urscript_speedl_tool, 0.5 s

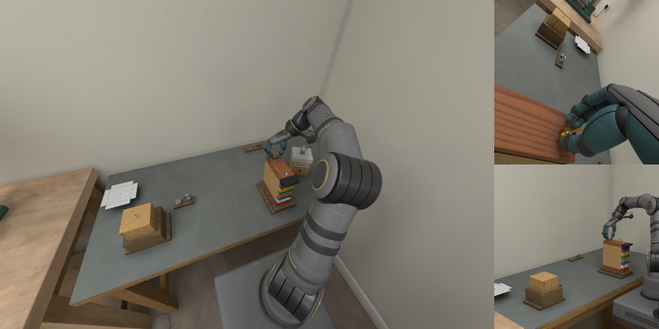R 109 425 494, 0 100 0, -100 0 7, 17, tips 12 24 105, 20 53 106, 5 54 106. Base. Camera 631, 0 69 72, 100 0 0

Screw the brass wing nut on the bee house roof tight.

speedl(in_tool([0.001, 0.005, -0.001, 0.01, 0.01, 1.93]), a=5)
rq_move(208)
set_thumb([0.000, 0.000, 0.000])
set_index([0.000, 0.000, 0.000])
set_middle([0.001, -0.002, -0.001])
set_base([0.000, 0.000, 0.000])
